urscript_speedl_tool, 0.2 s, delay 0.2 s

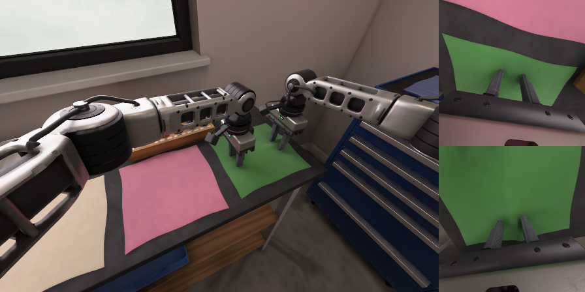R 196 423 441, -8 100 -3, -43 0 90, 36. L 52 423 372, 3 100 2, -43 0 90, 36. Base. Head -8 45. Camera 437, 0 71 71, 100 0 0

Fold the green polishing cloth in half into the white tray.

speedl(in_tool([0.000, 0.002, 0.000, 0.00, -0.01, 0.00]), a=5) # right
rq_move(188) # right
speedl(in_tool([0.002, 0.001, 0.000, 0.00, 0.00, 0.00]), a=5) # left
rq_move(187) # left
set_base([0.000, 0.000, 0.00])
set_head([0.00, 0.00])
